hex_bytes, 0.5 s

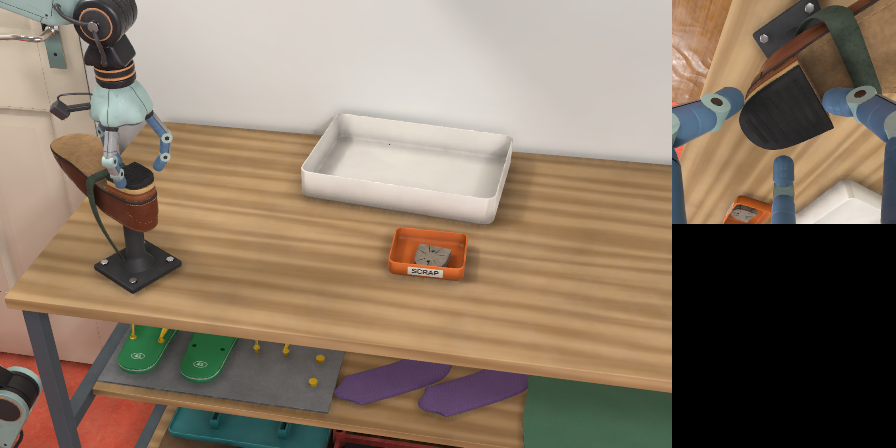R -334 696 1205, 0 100 0, 22 0 98, 65, tips 0 -40 147, 34 20 146, -36 20 147. Base. Camera 912, -1 56 83, 100 1 0

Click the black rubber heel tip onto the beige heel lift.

7F77FD7BF8008008009E38008748017AB7CA80C8637D1801800800800
